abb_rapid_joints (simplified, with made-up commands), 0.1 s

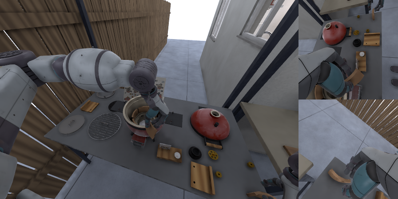R joints 99 88 -107 124 83 -82 -147, 400 -482 112, 33 2 -94, -94 -7 -33, 31, tips 21 32 153, 34 84 155, 9 84 154. L joints 112 51 -90 135 85 -79 33, 455 96 329, -25 31 -92, -56 73 40, 9, tips 21 -44 153, 34 -74 154, 9 -73 154. Torso joints 498. Base. Head 16 41. Camera 185 24 733, 72 21 -66, 28 -96 0
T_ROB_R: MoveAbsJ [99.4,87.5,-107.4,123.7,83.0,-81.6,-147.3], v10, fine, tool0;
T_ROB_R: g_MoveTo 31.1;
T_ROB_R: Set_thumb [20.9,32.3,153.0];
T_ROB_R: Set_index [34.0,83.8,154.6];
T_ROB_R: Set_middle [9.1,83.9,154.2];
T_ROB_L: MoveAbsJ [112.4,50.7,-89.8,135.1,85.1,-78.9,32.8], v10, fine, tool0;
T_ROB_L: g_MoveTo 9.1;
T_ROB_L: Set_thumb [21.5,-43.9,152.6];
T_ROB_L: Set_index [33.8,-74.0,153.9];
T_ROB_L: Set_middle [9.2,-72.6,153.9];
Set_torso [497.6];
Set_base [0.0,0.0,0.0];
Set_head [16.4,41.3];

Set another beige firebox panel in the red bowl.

T_ROB_R: MoveAbsJ [99.5,87.6,-107.3,123.7,83.0,-81.7,-147.3], v10, fine, tool0;
T_ROB_R: g_MoveTo 30.9;
T_ROB_R: Set_thumb [21.1,32.4,153.0];
T_ROB_R: Set_index [33.9,83.3,154.8];
T_ROB_R: Set_middle [9.1,83.7,154.2];
T_ROB_L: MoveAbsJ [113.6,51.2,-90.2,134.0,84.5,-80.4,40.8], v100, fine, tool0;
T_ROB_L: g_MoveTo 0.0;
T_ROB_L: Set_thumb [22.5,-56.2,149.1];
T_ROB_L: Set_index [32.7,-66.8,151.4];
T_ROB_L: Set_middle [8.4,-63.9,150.0];
Set_base [0.0,0.1,0.0];
